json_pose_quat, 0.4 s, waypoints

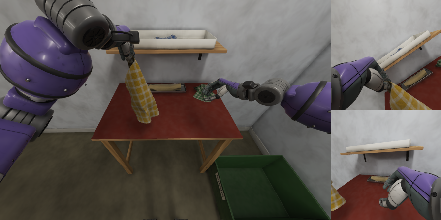R 511 -191 262, 15 66 -74, 98 -2 18, 28, tips 15 25 124, 21 68 125, 4 68 125, -13 69 122. L 508 123 431, 44 0 -90, -90 1 -44, 0, tips 14 -40 125, 22 -52 126, 3 -49 126, -12 -47 122. Base. Head 0 46. Camera 102 0 582, 70 0 -72, 0 -100 0
{"right": {"position": [0.511, -0.191, 0.262], "rotation": [0.185, -0.642, -0.676, -0.311], "gripper": 0.028, "thumb": [0.015, 0.025, 0.124], "index": [0.021, 0.068, 0.125], "middle": [0.004, 0.068, 0.125], "ring": [-0.013, 0.069, 0.122]}, "left": {"position": [0.508, 0.123, 0.431], "rotation": [0.160, -0.687, 0.691, -0.160], "gripper": 0.000, "thumb": [0.014, -0.040, 0.125], "index": [0.022, -0.052, 0.126], "middle": [0.003, -0.049, 0.126], "ring": [-0.012, -0.047, 0.122]}, "base": [0.000, 0.000, 0.000], "head": [-0.001, 0.799]}

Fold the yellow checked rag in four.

{"right": {"position": [0.501, -0.192, 0.204], "rotation": [0.271, -0.621, -0.647, -0.348]}, "left": {"position": [0.514, 0.087, 0.462], "thumb": [0.018, -0.064, 0.115], "index": [0.020, -0.037, 0.119], "middle": [0.004, -0.041, 0.122]}}
